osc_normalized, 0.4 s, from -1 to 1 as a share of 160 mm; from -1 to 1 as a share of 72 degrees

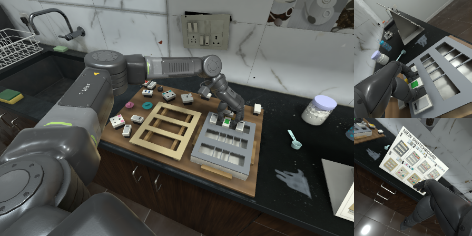R 307 -465 225, 0 0 -100, 97 24 0, 96, tips 15 -12 123, 21 106 124, 4 106 125, -13 107 122, -28 104 102. L 532 178 66, -3 -2 -100, -27 96 -1, 18, tips 15 -28 124, 23 -61 125, 7 -62 125, -10 -43 56, -22 -41 51. Base. Head 38 44. Camera 68 49 542, 54 44 -71, 61 -79 -2

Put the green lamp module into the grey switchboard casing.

[0.002, -0.001, -0.001, 0.000, 0.000, 0.000, -1.00, 0.000, 0.000, 0.000, 0.000, 0.000, 0.000, 0.000, 0.000, 0.000, 0.000, 0.000, 0.000, 0.000, 0.000, 0.000, 0.000, 0.000, 0.005, 0.000, 0.005, 0.000, 0.56, -0.020, 0.191, 0.069, 0.010, -0.104, 0.036, 0.007, -0.084, 0.034, 0.000, 0.000, 0.000, 0.000, 0.000, 0.000, 0.000, 0.000, 0.000, 0.000, 0.000]
